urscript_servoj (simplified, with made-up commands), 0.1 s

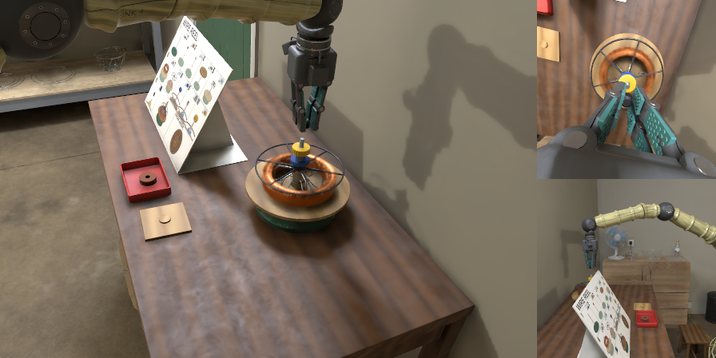R joints 119 9 7 43 -11 -76 118, 1013 -316 241, 0 0 -100, 87 -50 0, 14. Torso joints 582. Camera 360 -819 697, 59 54 -60, 70 -72 4
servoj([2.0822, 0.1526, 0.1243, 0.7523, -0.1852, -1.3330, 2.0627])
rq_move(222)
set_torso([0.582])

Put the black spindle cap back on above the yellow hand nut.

servoj([2.0792, 0.1514, 0.1224, 0.7599, -0.1856, -1.3184, 2.0643])
rq_move(238)
